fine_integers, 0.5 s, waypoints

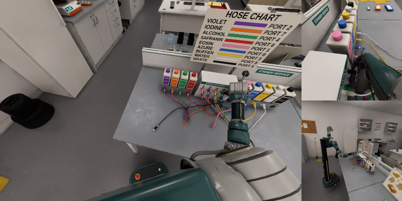R 419 -656 911, 61 -12 -79, -56 -77 -31, 4, tips 12 33 106, 18 60 108, 6 45 63, -10 43 56, -22 42 51. Base. Head -15 56. Camera 120 -24 1515, 54 -14 -83, -26 -97 0
41918,-65648,91061,-26870,10161,-9801,432,1245,3316,10571,1827,6035,10825,645,4461,6295,-992,4309,5574,-2176,4163,5085,0,0,0,-2618,9784

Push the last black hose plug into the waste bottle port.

40634,-59825,94311,-27611,6218,-9055,1218,1610,2710,10649,1727,6687,10779,645,4332,7299,-986,4051,6358,-2080,3935,5746,3,1,-2,-2620,9784
